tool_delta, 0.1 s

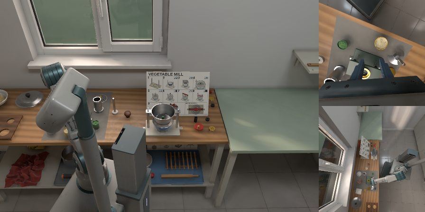R -520 1097 1179, 0 100 -1, -89 0 -46, 39. Base. Camera 1272, 1 67 75, 100 -1 0

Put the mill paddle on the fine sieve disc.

R472562512500500501500
